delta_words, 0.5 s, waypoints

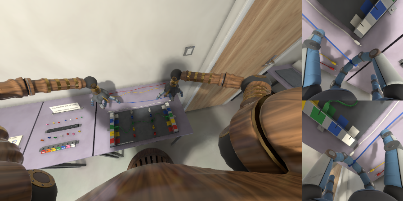R 176 803 541, 0 100 2, -12 -2 99, 3, tips 0 -11 161, 116 0 177, 0 12 161, -115 0 177. L -403 804 467, 0 100 1, 12 1 -99, 3, tips 0 11 160, 116 0 177, -1 -12 160, -116 0 177. Base. Camera 1753, 0 85 53, 100 0 0

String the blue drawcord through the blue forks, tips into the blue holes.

R right 29 down 15 near 125 tipnear 1 close 3t500519483i500500500m500471472r500500500 L right 24 down 15 near 120 tipnear 1 cw 1 close 3t500482484i500500500m501527475r500500500 B500500500
